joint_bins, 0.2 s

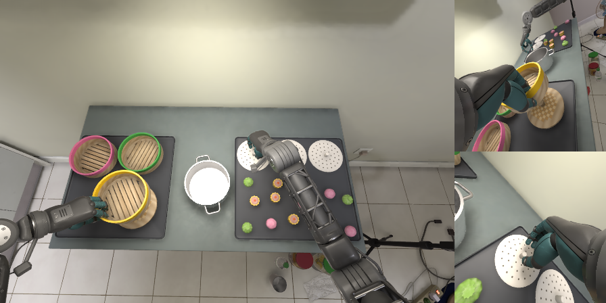R joints 7 13 -26 97 9 -60 9, 516 -105 57, 0 0 -100, 94 34 0, 29, tips 15 24 124, 24 68 125, 6 69 126, -10 40 66. L joints -44 28 35 125 84 -75 -69, 271 372 153, 8 -12 -99, -55 83 -14, 0, tips 16 -38 124, 21 -53 126, 5 -50 123, -13 -50 122. Torso joints 479. Base. Head 0 69. Camera 216 0 818, 36 0 -93, 0 -100 0

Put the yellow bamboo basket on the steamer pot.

128 128 128 128 128 128 128 77 128 128 128 128 128 128 128 128 128 128 128 128 129 128 126 129 127 129 130 0 128 128 128 128 128 128 128 128 128 128 128 128 128 128 128 128 128 128
